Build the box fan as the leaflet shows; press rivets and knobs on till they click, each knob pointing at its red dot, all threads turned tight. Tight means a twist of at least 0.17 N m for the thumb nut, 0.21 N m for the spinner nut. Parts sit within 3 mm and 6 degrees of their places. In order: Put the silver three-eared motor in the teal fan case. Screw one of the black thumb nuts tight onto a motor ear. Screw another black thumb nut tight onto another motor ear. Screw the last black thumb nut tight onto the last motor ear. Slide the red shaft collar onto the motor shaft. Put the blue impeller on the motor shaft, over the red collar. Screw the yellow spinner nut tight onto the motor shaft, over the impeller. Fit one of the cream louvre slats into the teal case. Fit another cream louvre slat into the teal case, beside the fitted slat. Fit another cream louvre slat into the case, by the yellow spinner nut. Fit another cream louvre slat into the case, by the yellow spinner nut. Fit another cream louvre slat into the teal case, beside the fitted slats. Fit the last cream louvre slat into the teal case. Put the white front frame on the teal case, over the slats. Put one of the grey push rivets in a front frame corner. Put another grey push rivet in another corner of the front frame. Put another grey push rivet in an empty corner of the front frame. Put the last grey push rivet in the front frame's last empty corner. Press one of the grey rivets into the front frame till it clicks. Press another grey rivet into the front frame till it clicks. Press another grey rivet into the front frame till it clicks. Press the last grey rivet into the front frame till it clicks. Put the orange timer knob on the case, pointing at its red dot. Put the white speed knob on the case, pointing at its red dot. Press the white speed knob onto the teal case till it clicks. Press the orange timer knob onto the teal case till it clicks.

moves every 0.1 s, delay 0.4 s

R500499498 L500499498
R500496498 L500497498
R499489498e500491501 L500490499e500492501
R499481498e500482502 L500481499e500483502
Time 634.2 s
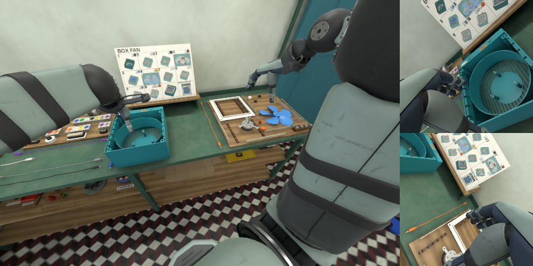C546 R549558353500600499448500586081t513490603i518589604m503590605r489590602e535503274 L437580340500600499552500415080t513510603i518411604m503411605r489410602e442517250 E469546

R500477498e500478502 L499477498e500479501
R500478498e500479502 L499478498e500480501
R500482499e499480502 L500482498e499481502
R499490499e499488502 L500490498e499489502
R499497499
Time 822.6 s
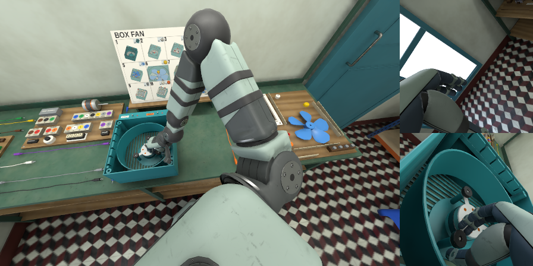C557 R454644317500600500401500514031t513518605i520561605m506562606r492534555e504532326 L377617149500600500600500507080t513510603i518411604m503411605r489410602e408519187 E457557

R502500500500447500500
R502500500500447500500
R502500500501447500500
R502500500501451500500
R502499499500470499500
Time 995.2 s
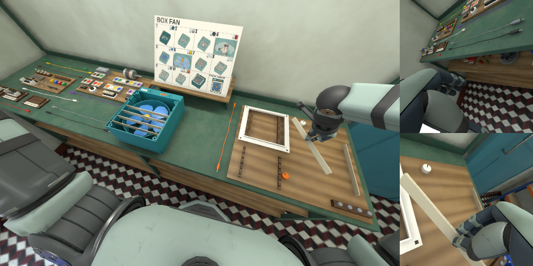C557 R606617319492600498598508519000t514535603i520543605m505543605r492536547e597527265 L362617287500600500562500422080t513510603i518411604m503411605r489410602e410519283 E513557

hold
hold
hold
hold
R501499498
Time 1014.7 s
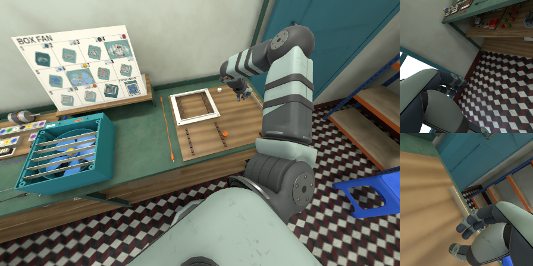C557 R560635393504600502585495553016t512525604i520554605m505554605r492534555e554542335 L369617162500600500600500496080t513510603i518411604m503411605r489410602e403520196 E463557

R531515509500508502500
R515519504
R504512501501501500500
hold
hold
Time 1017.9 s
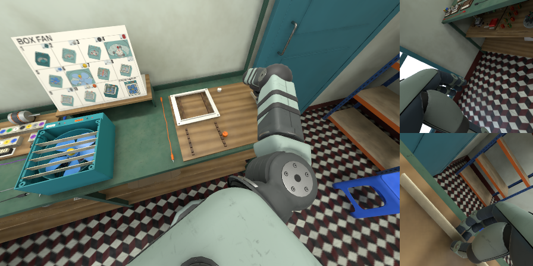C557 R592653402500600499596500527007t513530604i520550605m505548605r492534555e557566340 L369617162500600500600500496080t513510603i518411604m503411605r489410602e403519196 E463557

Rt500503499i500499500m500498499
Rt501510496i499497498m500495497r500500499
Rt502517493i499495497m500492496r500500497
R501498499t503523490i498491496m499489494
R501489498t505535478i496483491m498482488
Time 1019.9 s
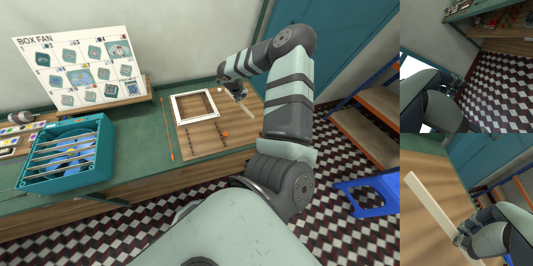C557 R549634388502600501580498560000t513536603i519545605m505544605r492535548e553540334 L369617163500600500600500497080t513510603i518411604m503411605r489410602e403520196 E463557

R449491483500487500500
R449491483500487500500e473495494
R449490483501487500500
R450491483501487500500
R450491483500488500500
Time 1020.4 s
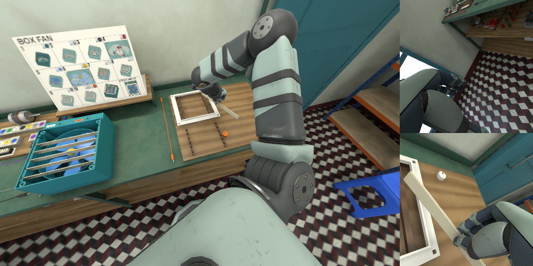C557 R520629380502600502563497578000t513536603i519545605m505544605r492536547e538533332 L369617162500600500600500497080t513510603i518411604m503411605r489410602e403520196 E463557

R449490483500488500500t507542465i494474483
R449490483500487500500
R450491483500487500500
R450491484501487501500
R450490484501487501500
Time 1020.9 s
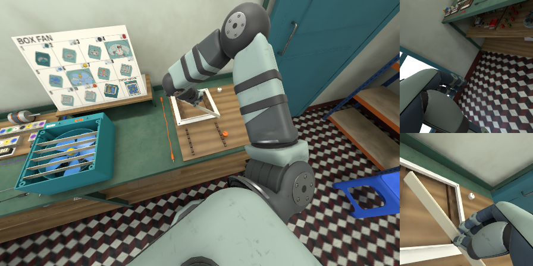C557 R492623371502600504542496590000t513536603i519545605m505544605r492536547e522530327 L369617162500600500600500497080t513510603i518411604m503411605r489410602e404519196 E463557

R450490483500487500500
R450491483500487500500
R451491484501487501500
R453491485501488501500
R462492487500491500500
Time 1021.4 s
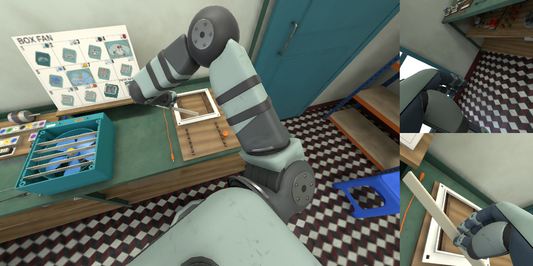C557 R464618362501600505519495598000t513536603i520545605m505544605r492536547e507529318 L369617163500600500600500497080t513510603i518411604m503411605r489410602e404519197 E463557

R473494490500493500500
R487496495
R497498499500499501500
hold
hold
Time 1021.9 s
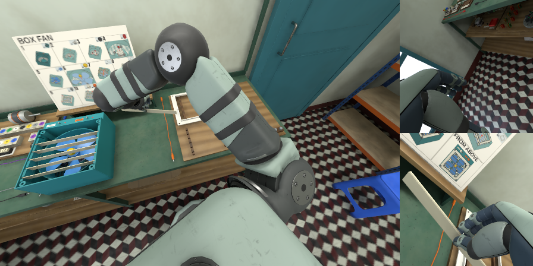C557 R439614354500600506498494600000t513536603i520545605m505544605r492536547e494531309 L370617163500600500600500497080t513510603i518411604m503411605r489410602e404519197 E463557

hold
hold
R503500500
Re500503503
Rt507541466m497475481
hold
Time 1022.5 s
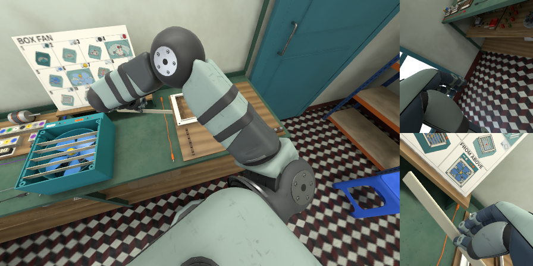C557 R436613353500600506496494600000t513536603i520545605m505544605r492536547e492532307 L370617163500600500600500497080t513510603i518411604m503411605r489410602e404519197 E463557

hold
hold
B505505505
B514515513
B523525522
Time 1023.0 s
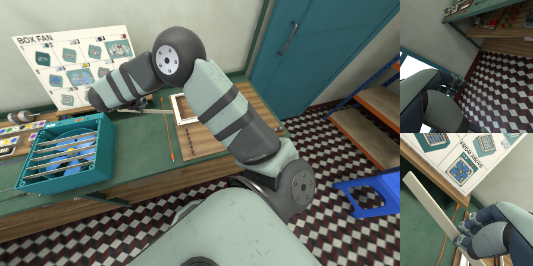C557 R437614353500600506496494600000t513536603i520545605m505544605r492536547e492532308 L370617163500600500600500497080t513510603i518411604m503411605r489410602e404519197 E463557

B531533530
B536540536
B540544539
R501498499501500500500 B540545539
B539543538
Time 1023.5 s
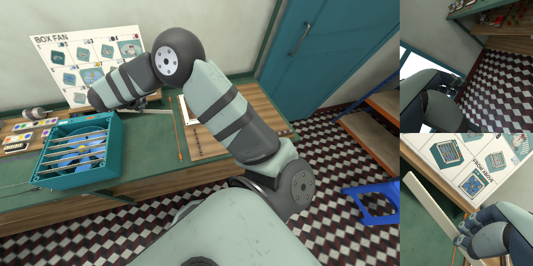C557 R436613354499600506496494600000t513536603i520545605m505544605r492536547e493533308 L369616163499600500600501497080t513510603i518411604m503411605r489410602e404519198 E463557

R504498499 B535539535
B529532529
B521523521
B512513512
hold
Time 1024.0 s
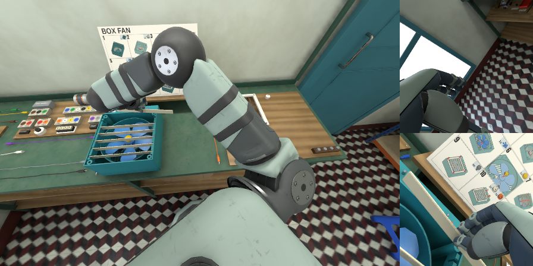C557 R437614353500600506496494600000t513536603i520545605m505544605r492536547e497532307 L370617162500600500600500496080t513510603i518411604m503411605r489410602e407519197 E463557

hold
Rt506541467
hold
hold
hold
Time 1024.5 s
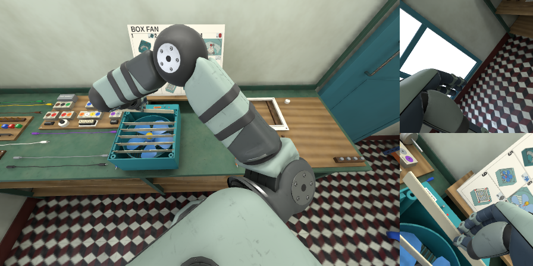C557 R438613354500600506496494600000t513536603i520545605m505544605r492536547e494532308 L371617163500600500600500496080t513510603i518411604m503411605r489410602e405519197 E463557

hold
hold
R504502504503500501500
R502506507505500501500
R501511505504500500500 L500500500
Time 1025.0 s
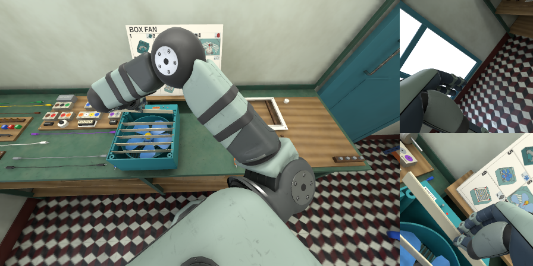C557 R437614354500600506496494600000t513536603i520545605m505544605r492536547e493532308 L370617163500600500600500496080t513510603i518411604m503411605r489410602e405519197 E463557

R501514502
R501510500501500500500
R502502500
hold
hold
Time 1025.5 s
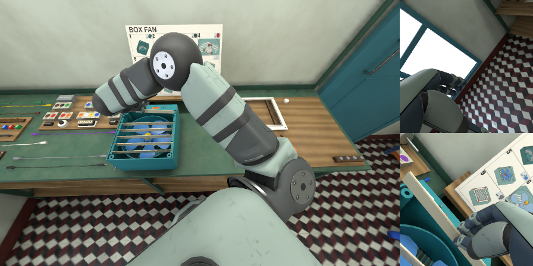C557 R437617356499599511496489599000t513536603i520545605m505544605r492536547e491534308 L369617163500600500600500496080t513510603i518411604m503411605r489410602e404519197 E463557

R501501499502498502500
R500502499503496503500
R501502498503495503500
R501502498503496502500
R502504499502498501500
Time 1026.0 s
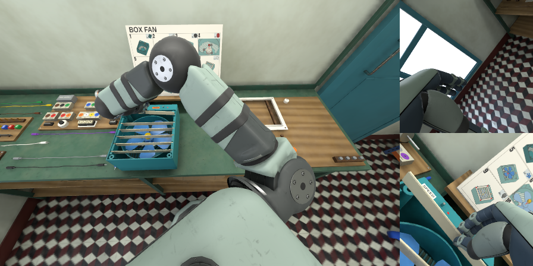C557 R437619356499599513496487599000t513536603i520545605m505544605r492536547e490536309 L369617163500600500600500497080t513510603i518411604m503411605r489410602e404519197 E463557

R502506500
R504505500
R505504500
R504505500500500498500
R502508500500500497500
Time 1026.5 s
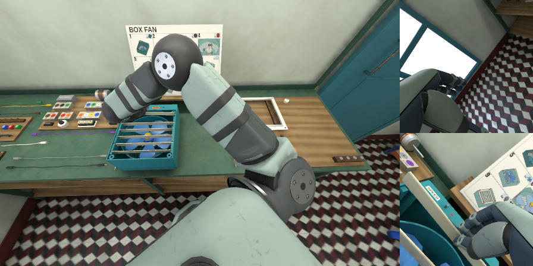C557 R437621356495598517490482598000t513536603i520545605m505544605r492536547e491535309 L369617163500600500600500497080t513510603i518411604m503411605r489410602e404519197 E463557

R502510500500500497500t506541468i493474482m497475480
R502510500
R502510500500500499500
R502508500
R502505500
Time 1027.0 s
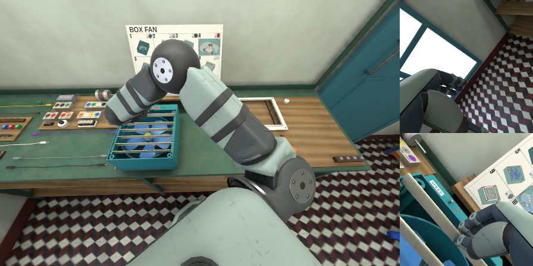C557 R437625356497598517489483598000t513536603i520545605m505544605r492536547e490537310 L370617163500600500600500496080t513510603i518411604m503411605r489410602e404519197 E463557

hold
hold
hold
Rt501524488i496486493m499486492
Rt500499500i500499500m500499500
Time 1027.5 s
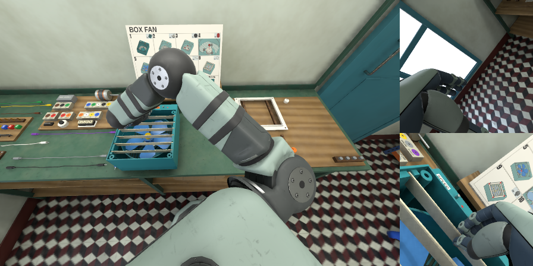C557 R437629356499599517489483598000t513536603i520545605m505544605r492536547e488541310 L370617163500600500600500497080t513510603i518411604m503411605r489410602e404519197 E463557

Ri499501500m500501500
Ri498501500
Rt499501499i499501499m500501499
R501498499t499500499
R502491499t499496500i500505500m500505500
R503482500t499491500i499509500m500509500r500499504
R509476500t499491501i499509500m500509500r500498505
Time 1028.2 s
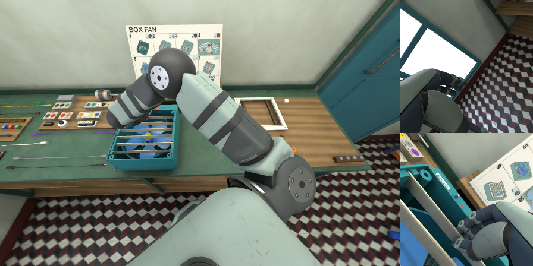C557 R437629356499599517489483598000t514533604i521546605m505545605r492536547e488541310 L369617163500600500600500497080t513510603i518411604m503411605r489410602e404519197 E463557

R519475501t500495501i499504500m500505500r500498506
R535484503499501500500i500500501r500499505
R549494504
R555500505498501500500m500499500r500500502
R556500504498501500500
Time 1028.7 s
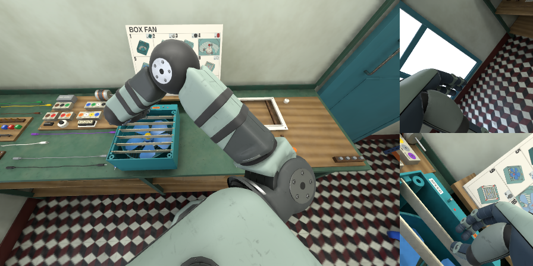C557 R439623356499599517489483598015t512526604i520554605m505553605r492535550e491536309 L370617163500600500600500496080t513510603i518411604m503411605r489410602e404519197 E463557

R555500504498501500500
R555500503498501500500e542491514
R555502504498501500500e544495514
R555504505498501499500e545497512
R555506505498501499500
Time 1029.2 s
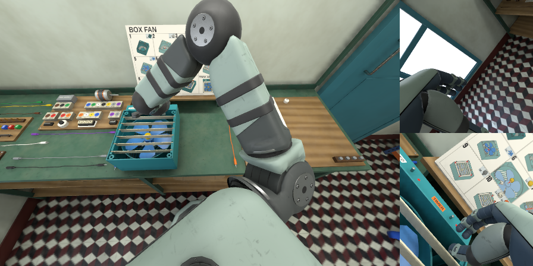C557 R463619357499599515490485598017t513525604i520554606m505554605r492534555e508525316 L369617163500600500600500497080t513510603i518411604m503411605r489410602e404519197 E463557

R555508504498502500500
R554510503499504500500
R553510503499508500500
R547509503498514500500
R541507503498517500500
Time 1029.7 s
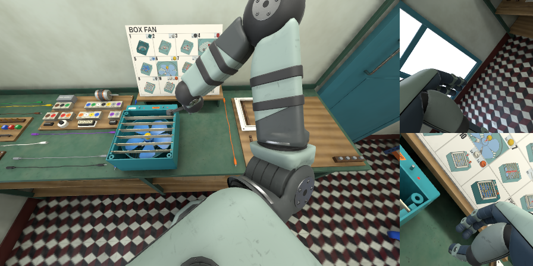C557 R492621360499599511492489599017t513525604i520554606m505554605r492534555e533522322 L369617163500600500600500496080t513510603i518411604m503411605r489410602e404519197 E463557

R535505503499504500500
R529504502500487499500
R522504501500482500500
R516503501500483500500e548514483
R511502501500484499500e524499482
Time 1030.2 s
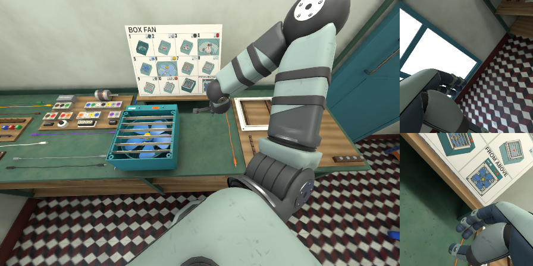C557 R518626361500600508511492599017t513525604i520554606m505554605r492534555e551524324 L369617163500600500600500496080t513510603i518411604m503411605r489410602e403520197 E463557

R513502501500489499500e500481484
R523504501499500500500e487476489
R535505502499509500500e486482492
R544508504499511500500e489488495
R547509511499509500500e488492500
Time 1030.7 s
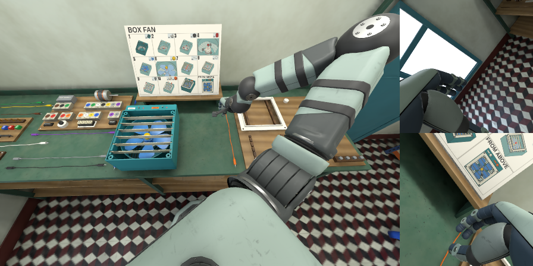C557 R528628362499600506484493598017t513525604i520554606m505554605r492534555e577531317 L369617163500600500600500497080t513510603i518411604m503411605r489410602e402519197 E463557

R544508523499505500500e484498508
R538507535499501500500e481504517
R534506541499500500500e480511522
R532506542499500500500e490517521
R532506542499501500500
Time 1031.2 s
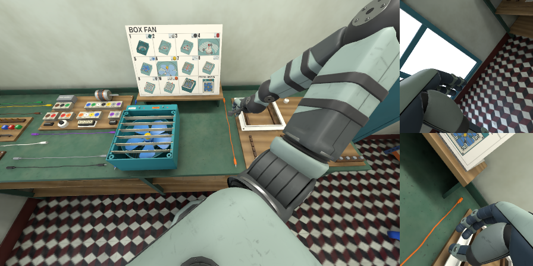C557 R548632365500600505494495600017t513525604i520554606m505554605r492534555e571522314 L369617163500600500600500496080t513510603i518411604m503411605r489410602e403519197 E463557

R533506541499501500500
R534506542
R533506543500500500500
R531506542499501500500
R527508536
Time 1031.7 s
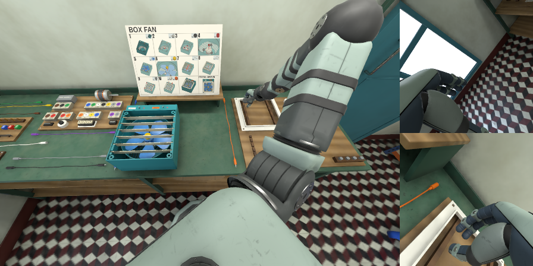C557 R567636386500600502496498600017t513525604i520554606m505554605r492534555e566529323 L369617163500600500600500496080t513510603i518411604m503411605r489410602e403520197 E463557

R518514522
R508515509
R502508502
hold
hold
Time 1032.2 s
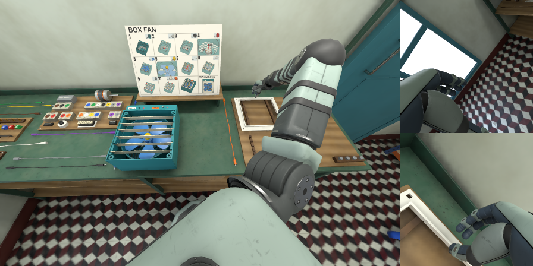C557 R583640408500600499497501600017t513525604i520554606m505554605r492534555e571548331 L369617163500600500600500496080t513510603i518411604m503411605r489410602e403520196 E463557

hold
hold
hold
hold
R499499498
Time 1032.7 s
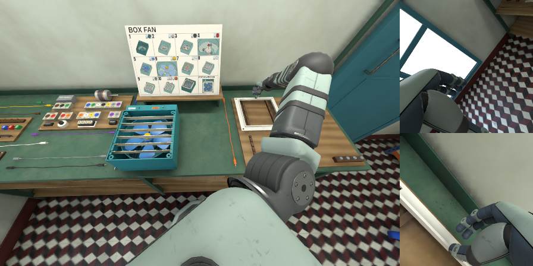C557 R585645411500600500497500600017t513525604i520554606m505554605r492534555e572554332 L369617163500600500600500496080t513510603i518411604m503411605r489410602e403520197 E463557

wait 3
R503504496
R505510494
R504513495
R501512498
R500507499
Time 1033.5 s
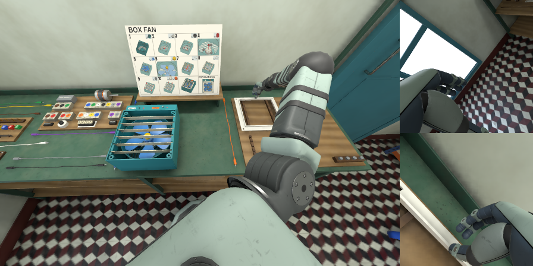C557 R585645411500600500497500600017t513525604i520554606m505554605r492534555e572553332 L369617163500600500600500496080t513510603i518411604m503411605r489410602e403520196 E463557

R500502499
hold
hold
Rt500503500i500496500m500497500
Rt500505500i500494500m500496500
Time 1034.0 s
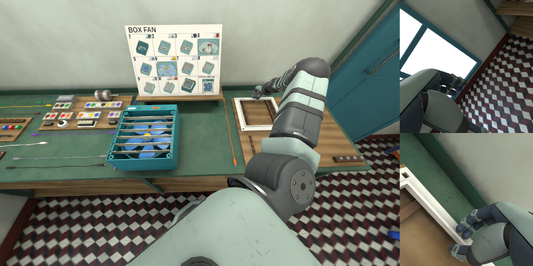C557 R586651409500600500497500600017t513525604i520554606m505554605r492534555e573557333 L369617163500600500600500497080t513510603i518411604m503411605r489410602e403520196 E463557

Ri500494500m500496500
Rt500505500i500493499m500496500
Rt500504500i500493499m500496500
Rt500504500i500494500m500496500
Rt500505500i499500500m500496500
Rt500500499i499502500m500495501
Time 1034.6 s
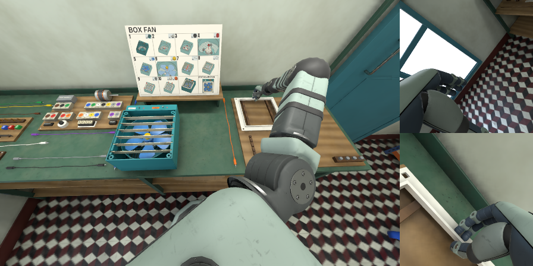C557 R587651409500600500497500600008t513529604i520549606m505550605r492534555e573557333 L369617163500600500600500496080t513510603i518411604m503411605r489410602e403520197 E463557

Rt500502499i499499499m500499500
Rt502522490i497486494m499491494r500500499
Rt506541475i494478488m498484488r500500498
Rt510549459i492473483m498478483
Rm498480485r500500498
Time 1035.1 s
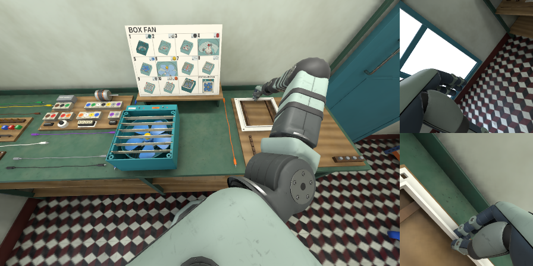C557 R587651409500600500497500600001t513531605i520545606m505545606r492534555e573557333 L369617163500600500600500496080t513510603i518411604m503411605r489410602e403520197 E463557

Ri490473483r500500498
Rm498479485r500500498
Rr500500498
hold
R500497499t509547460i490473482r500500498
R500494499
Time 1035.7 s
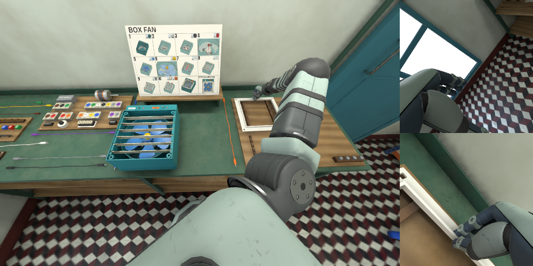C557 R587651409500600500497500600000t513533604i520543606m505543604r492534552e573557333 L369617163500600500600500496080t513510603i518411604m503411605r489410602e403520197 E463557

R500488499499499500500
R500483499497499500500r500501498
R499480499495500500500
R500479499494500499500
R500479500495500499500
R500481500495500500500i490474483r500501499
R501486499496500500500
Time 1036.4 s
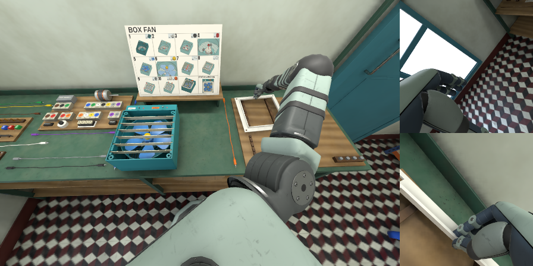C557 R586647409500600498496502600000t513533604i520542606m505543604r492534549e573554332 L369617163500600500600500496080t513510603i518411604m503411605r489410602e403520196 E463557

R501493499
hold
hold
R497488491
R495479480499499500500
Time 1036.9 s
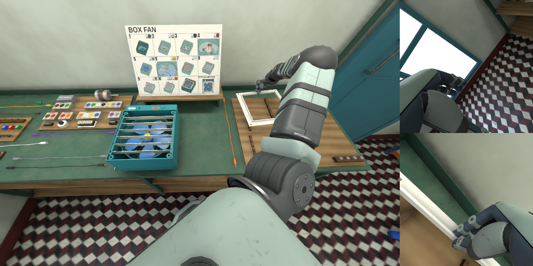C557 R587637409500599489496511599000t512533604i521542605m505543604r492535547e571549332 L369617163500600500600500496080t513510603i518411604m503411605r489410602e403520196 E463557

R491481465500497500500
R487490452500496500500
R484494448499496500500
R482495449499495500500e485469484
R476494452499493500500e472473490
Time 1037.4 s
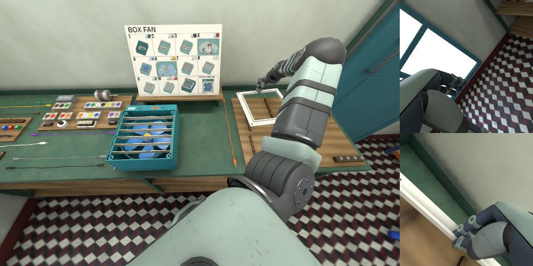C557 R585633405500599489496511599000t512533604i521542605m505543604r492536547e570543329 L369617162500600500600500496080t513510603i518411604m503411605r489410602e403519196 E463557

R469492456499492500500e471475490
R463491462499491500500e469478491
R458489467499490500500e466481491
R455489472499489500500e467483489
R453488476499488500500
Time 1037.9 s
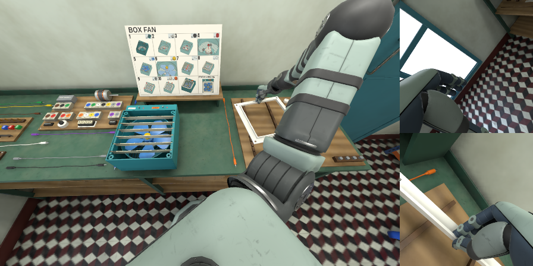C557 R576629380501599490486510599000t512533604i521542605m505543604r492536547e563524320 L369617163500600500600500497080t513510603i518411604m503411605r489410602e403519197 E463557

R453488478499488500500
R452488479499488500500
R452488481499488500500
R451487482499488500500
R451487483499487500500
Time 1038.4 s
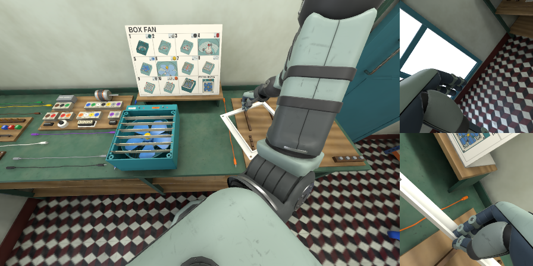C557 R553623363504599490468511594000t512533604i521542605m505543604r492536547e547514314 L369617163500600500600500497080t513510603i518411604m503411605r489410602e403519197 E463557

R451487485499487500500
R451488485499488501500
R450489486500488501500
R449491487500487500500
R449493488499487500500
